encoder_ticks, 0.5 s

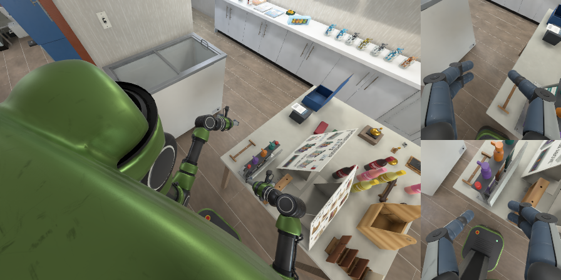R joints -24 -18 122 43 -76 75, 404 7 257, 51 25 -82, 45 -89 0, 59, tips 0 -39 145, 12 37 147, -12 37 146. L joints 21 -7 114 45 -66 67, 576 332 306, 72 27 -64, 35 -94 0, 61, tips 0 39 145, 12 -38 147, -12 -38 146. Torso joints 818. Base. Camera 84 45 1008, 39 33 -86, 65 -76 0
1774,1845,3440,2536,1182,2896,59,0,-39,145,12,37,147,-12,37,146,2283,1969,3349,2561,1301,2813,61,0,39,145,12,-38,147,-12,-38,146,818,0,0,2048

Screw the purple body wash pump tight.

1798,1650,3509,2641,1378,2659,60,0,-39,145,12,38,147,-12,38,146,2283,1970,3348,2560,1301,2814,61,0,39,145,12,-38,147,-12,-38,146,818,0,0,2048
